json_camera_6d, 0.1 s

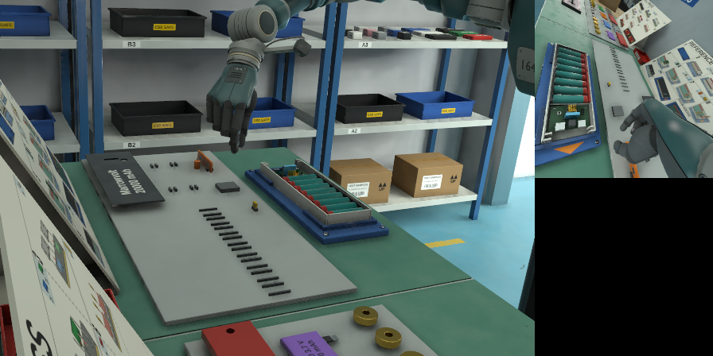R -53 -63 1167, -7 93 35, -26 32 -91, 9, tips 15 29 125, 15 64 126, 6 44 74, -10 40 66, -22 39 60. Base. Camera 419, 7 -93 -35
{"arm": {"position": [-0.053, -0.063, 1.167], "rotation": [0.962, 0.153, -0.226, -0.265, 0.324, -0.908], "gripper": 0.009, "thumb": [0.015, 0.029, 0.125], "index": [0.015, 0.064, 0.126], "middle": [0.006, 0.044, 0.074], "ring": [-0.010, 0.040, 0.066], "little": [-0.022, 0.039, 0.060]}, "base": [0.000, 0.000, 0.000]}

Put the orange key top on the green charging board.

{"arm": {"position": [-0.082, -0.066, 1.171], "rotation": [0.998, 0.057, 0.037, 0.015, 0.355, -0.935], "gripper": 0.009, "thumb": [0.015, 0.029, 0.124], "index": [0.015, 0.064, 0.125], "middle": [0.006, 0.044, 0.074], "ring": [-0.010, 0.040, 0.066], "little": [-0.021, 0.039, 0.060]}, "base": [0.000, 0.000, 0.000]}
